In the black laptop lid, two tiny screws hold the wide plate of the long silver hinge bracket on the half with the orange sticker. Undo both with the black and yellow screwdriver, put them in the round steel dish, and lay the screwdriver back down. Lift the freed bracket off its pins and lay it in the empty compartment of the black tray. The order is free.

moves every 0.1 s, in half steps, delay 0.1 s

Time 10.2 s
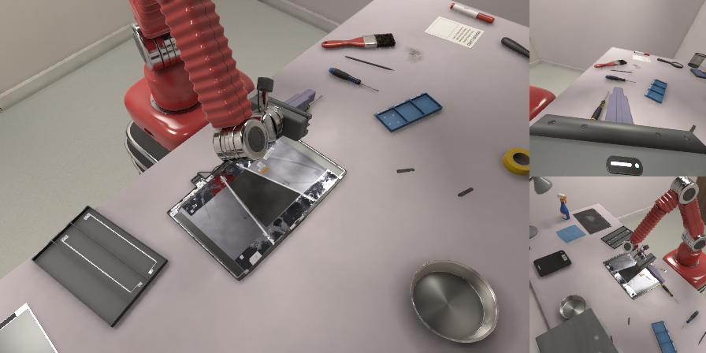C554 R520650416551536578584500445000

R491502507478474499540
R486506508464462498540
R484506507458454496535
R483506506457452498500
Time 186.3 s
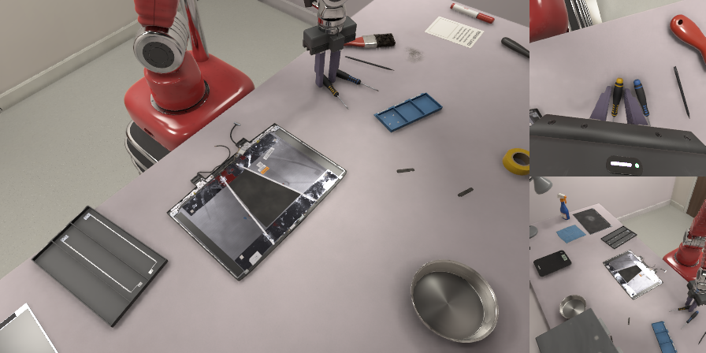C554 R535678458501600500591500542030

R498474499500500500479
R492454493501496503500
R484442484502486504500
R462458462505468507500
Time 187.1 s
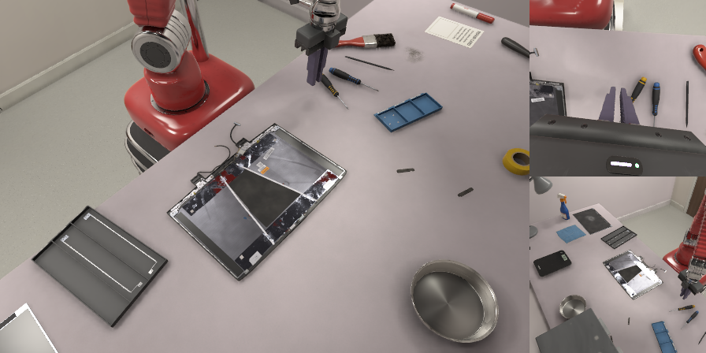C554 R521668444490599505568503574008

R427504423507440516500
R425502422509440517500
R429502424509442517500
R436504430505446515500
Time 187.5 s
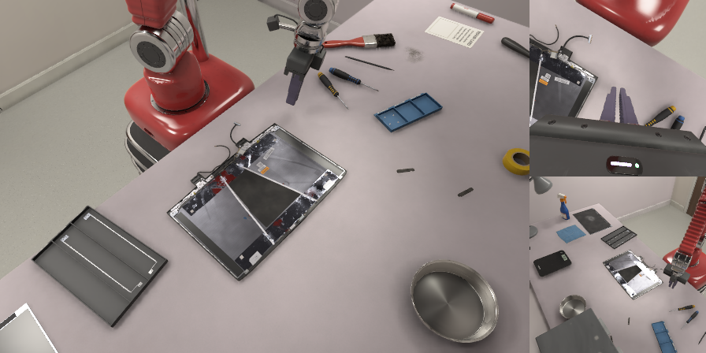C554 R505668427477597505529502596008

R447506441505454512500
R463514460502470508500
R481522477501484505500
R492524490
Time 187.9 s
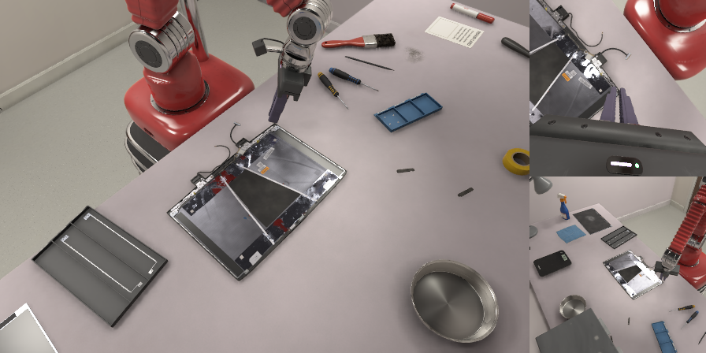C554 R496671416470595501501499600008

R498520496
R500512500
hold
hold
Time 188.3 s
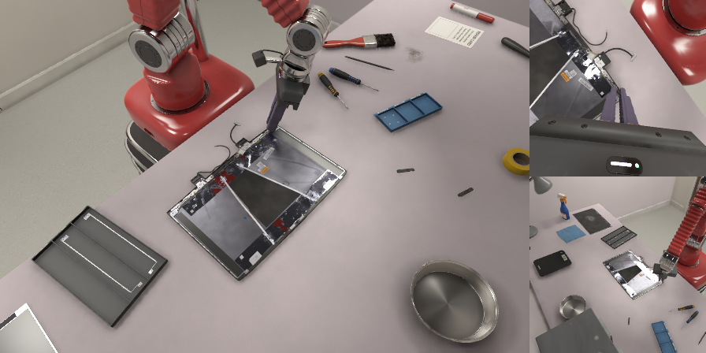C554 R495675415469595501499499600008

hold
hold
R498500499498498499500
R498502499
R498502499
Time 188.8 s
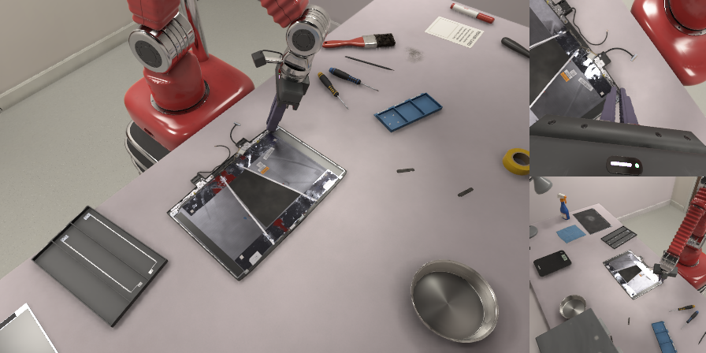C554 R495675415470595499498500600008

R498502499
R500504500
hold
R500500500
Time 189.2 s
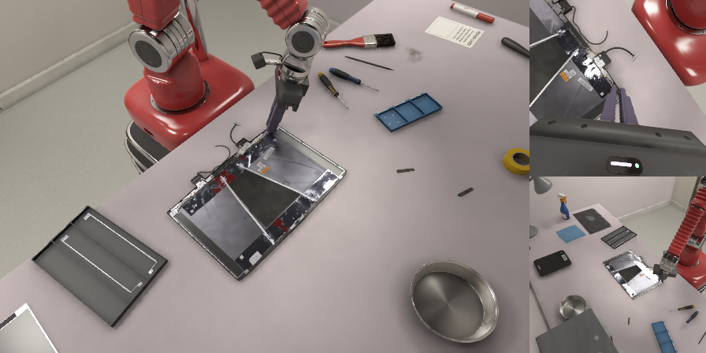C554 R495676415469595500498500600008

hold
hold
R500498500500500500497
hold
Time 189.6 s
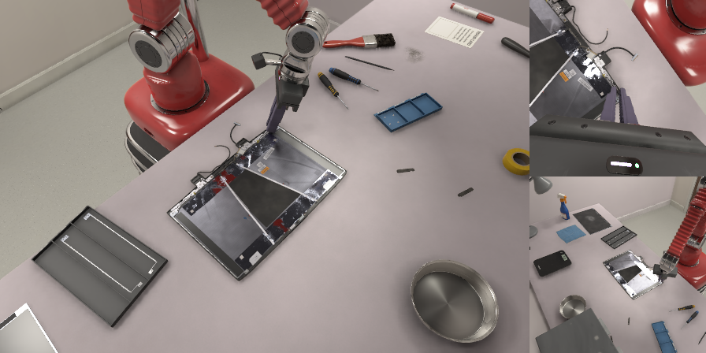C554 R495676415469595500498500600008

hold
hold
hold
hold
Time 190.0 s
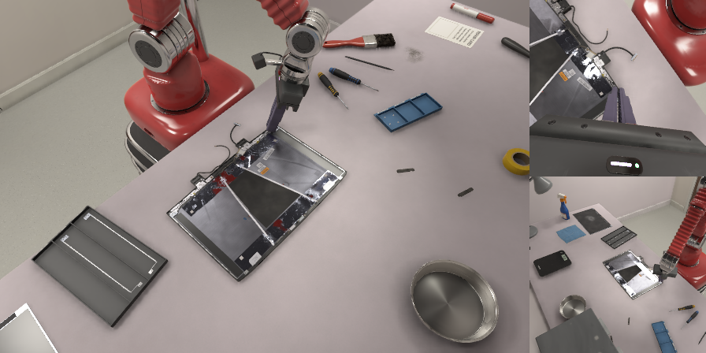C554 R495676415470595500498500600003

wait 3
R500498500500500500496
hold
hold
R497498501500500500509
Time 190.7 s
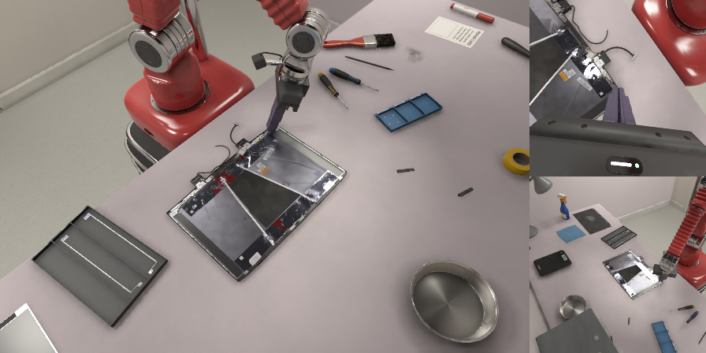C554 R495676415469595500498500600003

hold
R500498500
R500498500499500502497
hold
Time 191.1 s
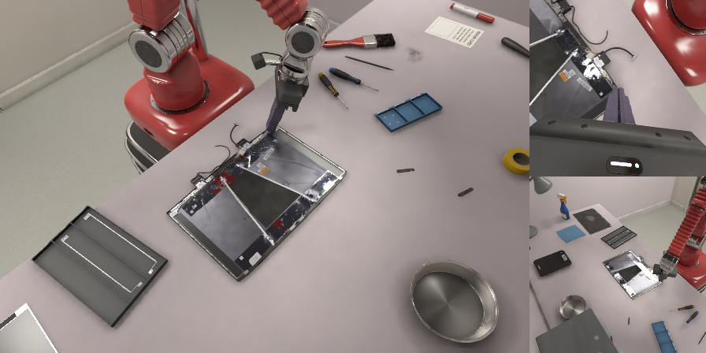C554 R495676415469595500498500600002

hold
R500498500500500500509
hold
R500494500501500498497
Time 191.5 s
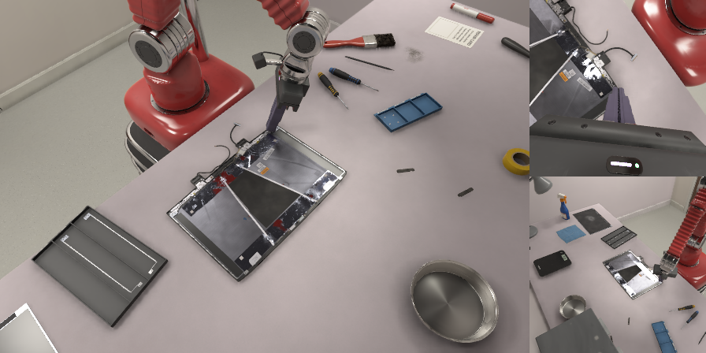C554 R495676415469595499498500600002

R500492500
R500490500
R500492500499500502509
R499494502499500502509
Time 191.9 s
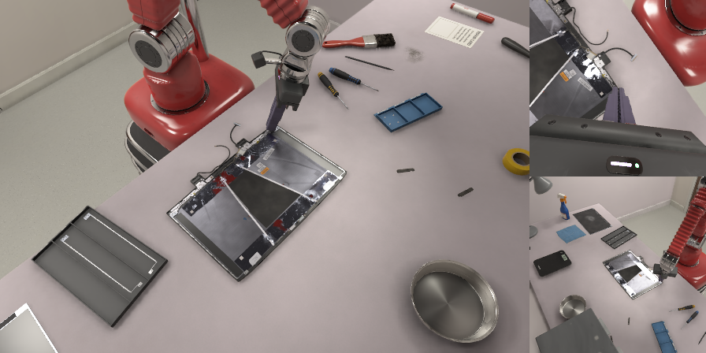C554 R495675415469595500498500600002

R499498502500500500500
R500498500500500500497
hold
hold
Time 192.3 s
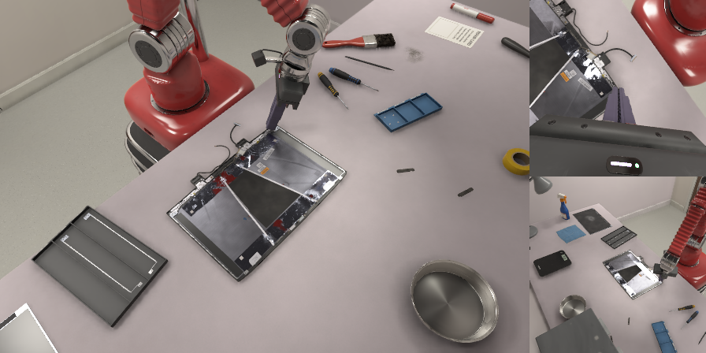C554 R495675415469595499498500600003

R500498500500500500509
hold
R500498500500500500497
hold
